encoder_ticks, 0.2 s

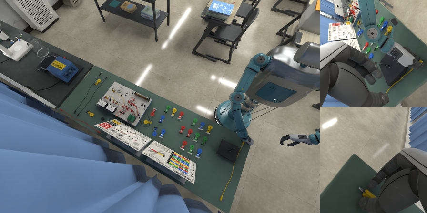R joints 66 9 -93 49 108 -43 -63, 503 3 18, 0 1 -100, 7 100 1, 9, tips 15 29 124, 16 64 125, 6 43 75. L joints 60 41 -41 109 78 -79 -40, 492 151 303, 34 3 -94, -8 100 0, 26, tips 15 -27 125, 24 -67 125, 6 -67 125. Torso joints 378. Base. Camera 1006 -517 1378, -32 -21 -92, -46 89 -5
2796,2153,992,2610,3280,1563,1330,9,15,29,124,16,64,125,6,43,75,2731,2519,1583,3286,2933,1149,1597,26,15,-27,125,24,-67,125,6,-67,125,378,0,0,2048

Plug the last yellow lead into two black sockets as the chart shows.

2794,2149,995,2601,3281,1561,1324,10,15,29,124,16,65,125,7,43,74,2732,2519,1583,3286,2933,1149,1597,25,15,-27,125,24,-68,125,6,-68,125,378,0,0,2048
